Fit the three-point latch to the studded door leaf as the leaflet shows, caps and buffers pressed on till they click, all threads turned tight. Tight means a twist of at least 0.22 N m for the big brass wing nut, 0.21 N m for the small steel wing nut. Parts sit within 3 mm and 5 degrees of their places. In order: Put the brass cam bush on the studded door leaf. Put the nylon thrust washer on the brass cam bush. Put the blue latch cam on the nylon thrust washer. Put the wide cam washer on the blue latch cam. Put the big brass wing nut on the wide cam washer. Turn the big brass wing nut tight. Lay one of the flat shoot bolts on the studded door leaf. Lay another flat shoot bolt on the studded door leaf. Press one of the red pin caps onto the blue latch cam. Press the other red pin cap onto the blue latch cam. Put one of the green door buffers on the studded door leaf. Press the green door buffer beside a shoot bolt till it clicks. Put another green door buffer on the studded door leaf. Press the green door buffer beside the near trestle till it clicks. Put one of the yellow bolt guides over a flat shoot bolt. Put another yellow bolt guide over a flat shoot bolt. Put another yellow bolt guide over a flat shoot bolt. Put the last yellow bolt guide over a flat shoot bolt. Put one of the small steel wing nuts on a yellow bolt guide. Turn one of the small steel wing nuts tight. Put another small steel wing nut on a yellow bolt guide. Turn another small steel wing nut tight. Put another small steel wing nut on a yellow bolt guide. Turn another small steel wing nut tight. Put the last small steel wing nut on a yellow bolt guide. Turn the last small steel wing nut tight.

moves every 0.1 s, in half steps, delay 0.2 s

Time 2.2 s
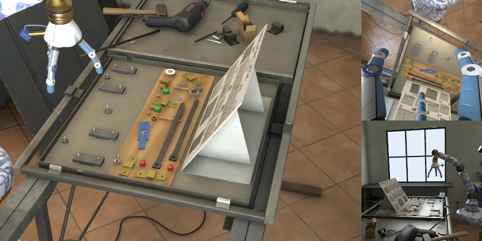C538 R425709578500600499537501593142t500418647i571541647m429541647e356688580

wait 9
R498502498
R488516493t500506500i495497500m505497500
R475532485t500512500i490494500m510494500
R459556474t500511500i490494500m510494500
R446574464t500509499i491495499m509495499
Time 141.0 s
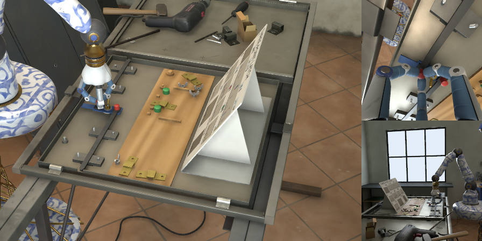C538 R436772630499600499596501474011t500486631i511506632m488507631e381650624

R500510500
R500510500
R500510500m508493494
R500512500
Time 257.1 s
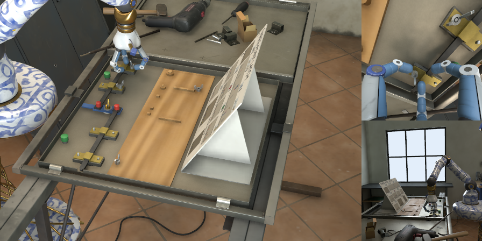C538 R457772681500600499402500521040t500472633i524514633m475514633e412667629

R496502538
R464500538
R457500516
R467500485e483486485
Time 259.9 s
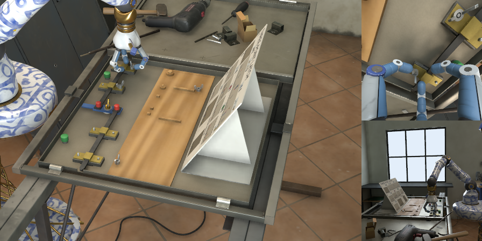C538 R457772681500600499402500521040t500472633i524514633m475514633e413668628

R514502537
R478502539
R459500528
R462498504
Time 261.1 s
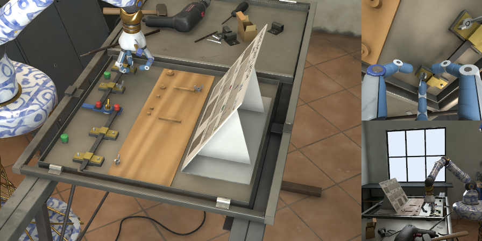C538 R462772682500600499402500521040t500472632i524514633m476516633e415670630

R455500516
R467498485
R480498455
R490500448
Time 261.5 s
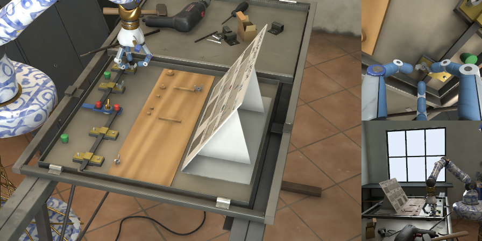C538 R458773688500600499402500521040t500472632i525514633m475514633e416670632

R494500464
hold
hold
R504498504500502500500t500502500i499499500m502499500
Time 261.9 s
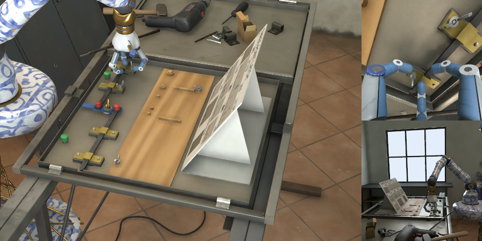C538 R455773680500600499402500521040t500472633i524514632m475514633e412667628

R508500508t500507500i494496500m507497500
R511500512500492500500t500505500i495497500m505497500
R510500510500484500500t500504498i493496497m507496496
R506500508500484500500t500509494i487492490m513492490
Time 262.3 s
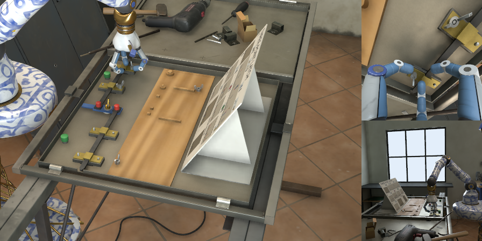C538 R456773681500600499402500521033t500476633i521512633m479512633e413668628

R504500506500494500500t500517489i479488482m522488482
R502500506500516500500t500516490i481489485m519489485
R496498504500540500500t500515492i488493493m513493493
R494498506500574500500t500511496i490494497m510496497
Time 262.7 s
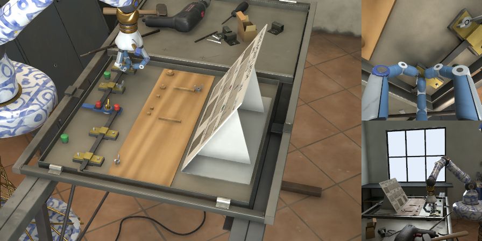C538 R458773683500600499401500515003t500486627i507504622m493503622e414669629

R494500508498600500500t500508497i493495499m507499499
R496502510498614500500t500505498i496496500m504500500
R498504510500618500500t500503500i499498502m500502502
R500504510500618500500t500501501i501499503m498504503
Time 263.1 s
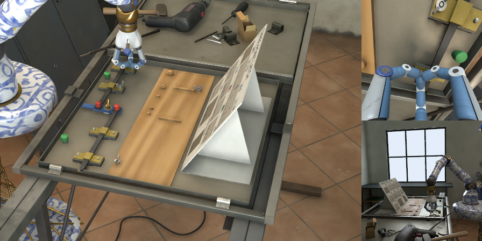C538 R457772684500600499424501565001t500488629i506505625m494501626e411665635

R500504510500618500500t500500501i503501504m497504503
R502502510500618500500t500499501i504502503m496504503
R504502510500614500500t500499501i504502503
R504502508500592500500i504502502m496501502
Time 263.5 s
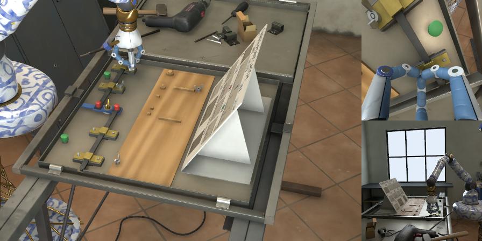C538 R457773685500600499487501599004t500487631i507504628m493504629e409663641

R502502506500566500500t500501500m495500502
R504500504500552500500i502501501
R504500504500550500500
R504502502500550500500t500502499m495499502
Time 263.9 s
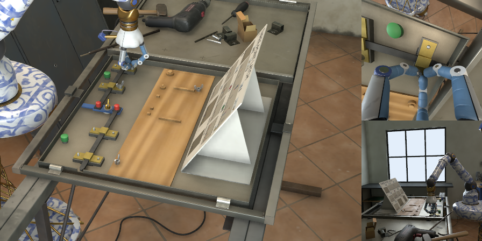C538 R458773686500600499554501584011t500483633i512507631m492508630e407662647

R504502502500548500500t500502499
R502500502500538500500
R502502502500526500500i501501501
R500502502500520498500
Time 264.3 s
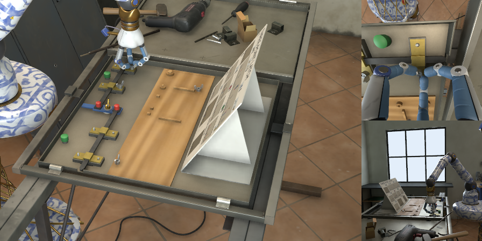C538 R459773686500600499579501562014t500482633i512507631m493510630e406662650

R500502502500518498500
R500502502500518500500
R500502502500518500500
R502502502500518500500
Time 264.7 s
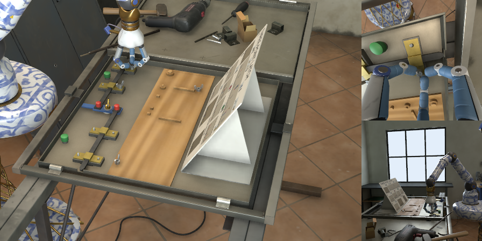C538 R459773686500600499586500551015t500481633i513508632m493511630e406661651

R500500500500500500500
Rm493497503
hold
hold
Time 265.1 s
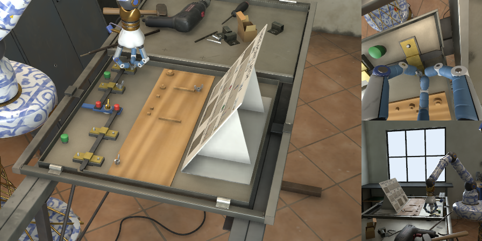C538 R459773686500600499589501546015t500481633i513508632m493511630e406661651

hold
R500500502500496500500m495499502
R496500502500464500500t500502499i501500500m494498502
R494498502502432500500t500501499i503501500m492499502
R494492502502430502500t500498499i504502500m493501501
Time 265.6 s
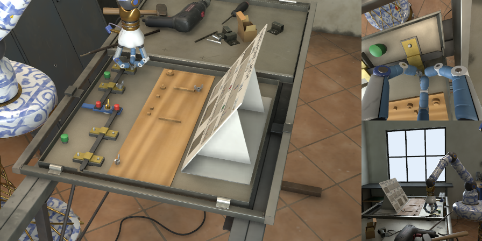C538 R459773686500600499587501549015t500481633i513508632m492511631e406661651

R496486500500450502500m494501501
R500484500500476500500t500498500m496500500
R500482500500492500500i501501500
R500480500
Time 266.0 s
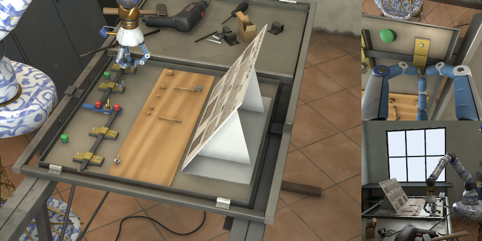C538 R458771687499600499557501582023t500480632i517510632m484511633e406661647

R502478498500500500500
R514484491500494500500
R531492483500488500500
R553498472500480500500
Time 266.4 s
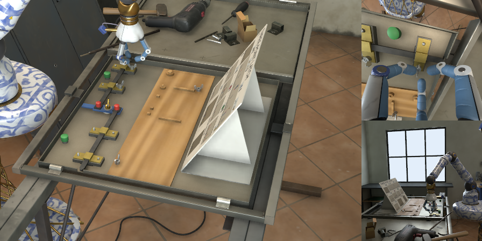C538 R458767687500600499555501583024t500480632i517510632m482510632e404660647

R570500461500472500500
R588500452500466500500
R600500445500462500500
R604500443500460498500
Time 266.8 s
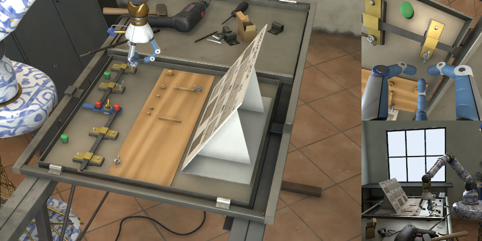C538 R468766681499600499543501590024t500480632i517510632m482510632e409664644

R603500441500460498500
R603500441500458498500
R604502443500458498500
R594508450500464498500
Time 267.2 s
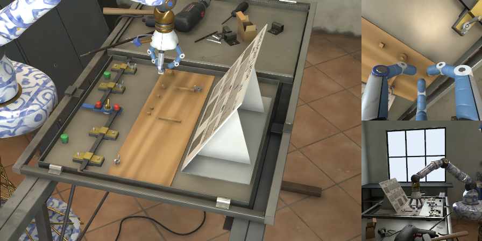C538 R489766670499600499516501599025t500480632i517510632m482510632e421676638

R582512456500468496500
R563516467500476496500
R543516476500482498500
R521510487
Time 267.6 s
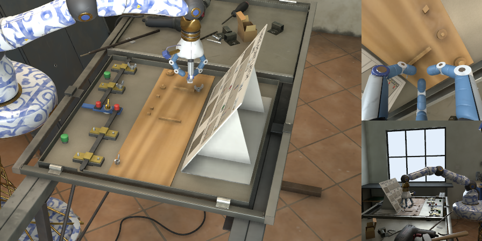C538 R509767659499600500490500599025t500480632i517510632m482510632e432694638

R508504498
hold
R500500500498500498500
hold
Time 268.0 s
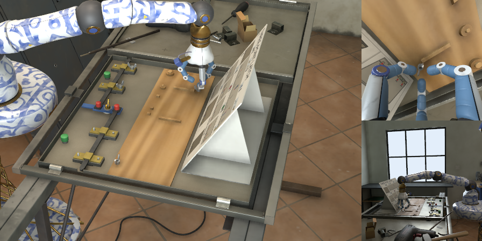C538 R515769656499600500482500598025t500480632i517510632m482510632e436703640

R500498500
hold
hold
R500506500
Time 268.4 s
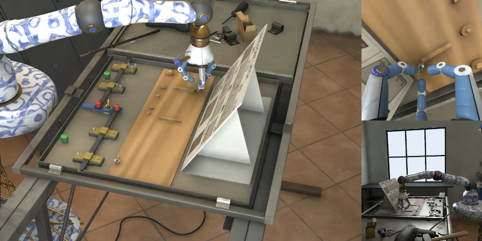C538 R515769656500600499482501598025t500480632i517510632m482510632e436702640

R500514500500502498500
R500520500
R500522498
R500522500
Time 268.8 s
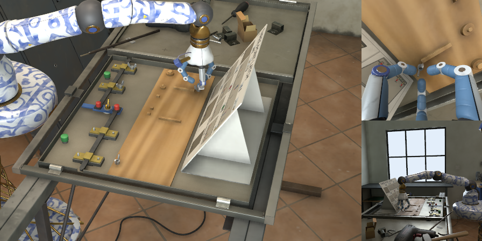C538 R515771656500600499482501598025t500480632i517510632m482510632e436702640

R500516500
hold
R500502500
R500500500
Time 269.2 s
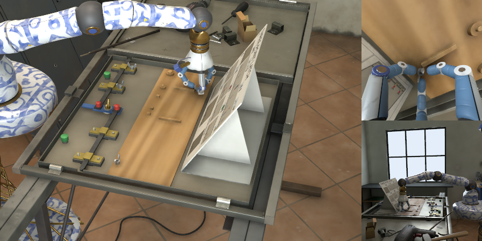C538 R515775656500600499482501598025t500480632i517510632m482510632e436703639

hold
Rt500503500i498499500m502499500
Rt500505500i496497500m504498500
Rt500505500m504498500
Rt500504500i496497500m504498500
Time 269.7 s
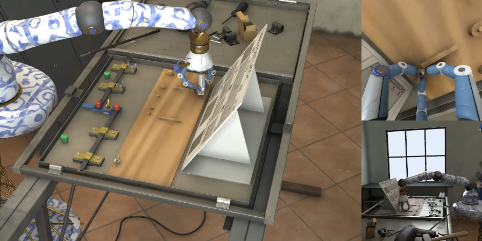C538 R515775656501600499482501598022t500481632i517510632m483510632e436703639

Rt500504500i496498500m504498500
Rt500504500i496498500m504498500
Rt500499500i499500500m504497500
Ri501500500m504497500
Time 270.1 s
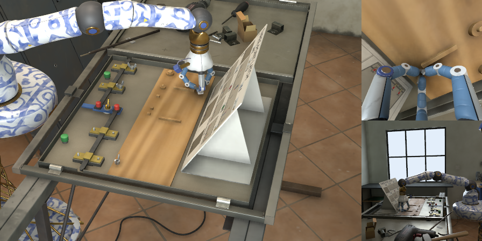C538 R515775656501600499482501598011t500487633i512507633m488508633e436703639

Rt500502498i498498498m502498498
Rt500506497i495497496m504497496
Ri495497497
Rm503497497
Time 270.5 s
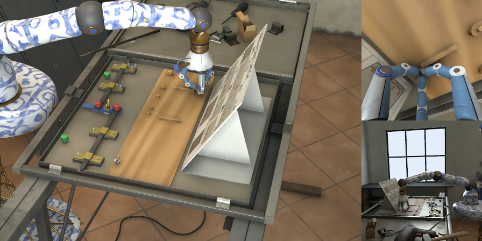C538 R515775656501600499482501598010t500486632i511506632m490507633e436703639

Rt500504498
Rm502496497
hold
Ri498497498
